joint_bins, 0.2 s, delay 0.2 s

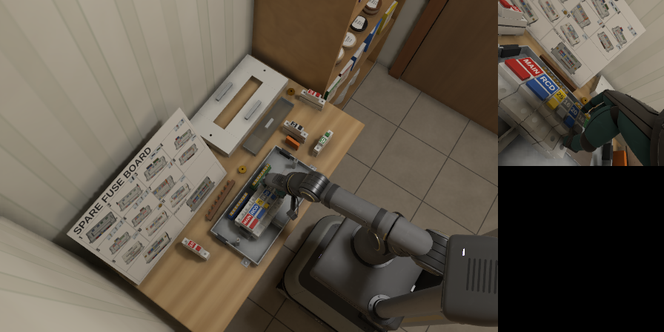R joints 34 -27 42 127 17 38 0, 404 94 69, -1 -1 -100, 100 0 -1, 26, tips 12 12 104, 13 64 105, 5 37 53. Torso joints 365. Base. Camera 249 482 1290, 19 -31 -93, -81 -58 3

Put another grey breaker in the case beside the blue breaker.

128 128 128 128 128 128 128 91 128 125 128 128 129 127 128 128 128 128 128 128 128
